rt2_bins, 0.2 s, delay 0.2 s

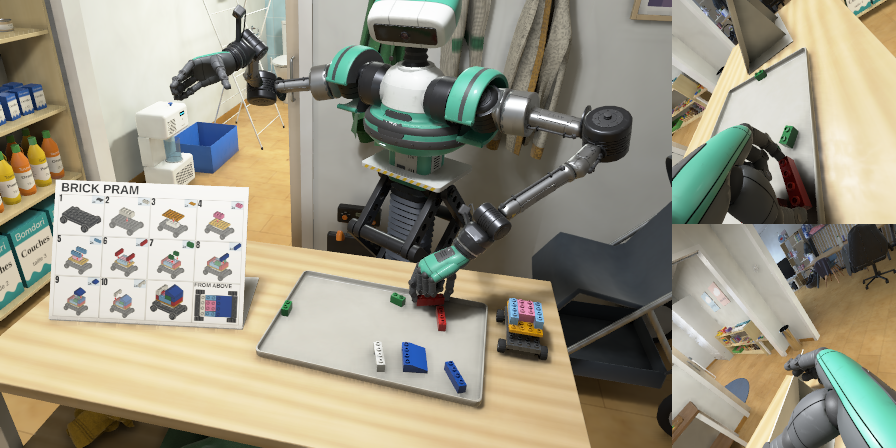R 569 -209 436, 65 68 -34, 71 -70 -3, 96, tips 15 -12 123, 21 106 124, 4 106 125, -13 107 122, -28 104 102. L 387 335 33, 1 0 -100, -77 64 -1, 38, tips 15 -9 124, 15 -81 125, 7 -44 69, -9 -40 61, -21 -40 55. Camera 1230 801 732, -65 -58 -48, -67 74 2

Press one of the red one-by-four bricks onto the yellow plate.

0 128 128 128 128 128 128 0 128 128 128 128 128 128 128 128 128 128 128 128 128 128 128 119 149 142 128 129 118 193 128 133 130 127 124 130 128 128 126 128 128 128 128 127 127
